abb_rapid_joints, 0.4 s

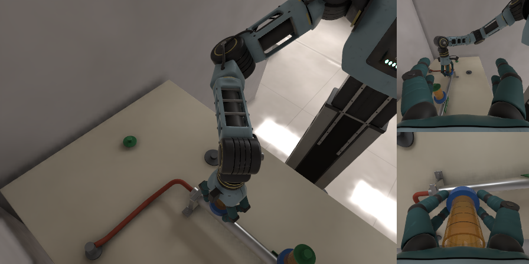R joints 47 35 -49 85 -125 98 139, 521 -221 118, 0 1 -100, 25 97 0, 48, tips 19 -32 131, 19 32 131, -19 33 131, -19 -32 131. L joints 16 19 1 107 -72 92 -154, 423 93 342, -9 -99 -7, -99 10 -10, 112, tips 19 66 131, 19 -66 131, -19 -66 131, -19 66 131. Torso joints 822. Base. Camera 797 -167 753, -53 -28 -80, -55 83 8
T_ROB_R: MoveAbsJ [47.1,34.9,-48.6,85.0,-125.0,98.2,139.5], vmax, fine, tool0;
T_ROB_R: g_MoveTo 48.3;
T_ROB_R: Set_thumb [18.7,-32.0,130.8];
T_ROB_R: Set_index [18.6,32.5,130.9];
T_ROB_R: Set_middle [-18.6,32.7,131.1];
T_ROB_R: Set_ring [-18.6,-31.8,131.0];
T_ROB_L: MoveAbsJ [16.1,18.6,1.4,106.8,-72.4,92.4,-153.7], vmax, fine, tool0;
T_ROB_L: g_MoveTo 111.7;
T_ROB_L: Set_thumb [18.6,66.1,131.0];
T_ROB_L: Set_index [18.6,-66.1,131.0];
T_ROB_L: Set_middle [-18.6,-66.1,131.0];
T_ROB_L: Set_ring [-18.6,66.1,131.0];
Set_torso [821.7];
Set_base [0.0,0.0,0.0];

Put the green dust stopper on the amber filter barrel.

T_ROB_R: MoveAbsJ [47.1,35.1,-48.5,85.3,-125.0,98.3,139.6], vmax, fine, tool0;
T_ROB_R: g_MoveTo 56.4;
T_ROB_R: Set_thumb [18.6,-36.7,130.8];
T_ROB_R: Set_index [18.6,36.4,131.0];
T_ROB_R: Set_middle [-18.6,37.2,131.1];
T_ROB_R: Set_ring [-18.6,-37.1,131.1];
T_ROB_L: MoveAbsJ [16.0,18.7,1.4,106.9,-72.4,92.4,-153.7], vmax, fine, tool0;
Set_base [0.0,-0.1,0.0];
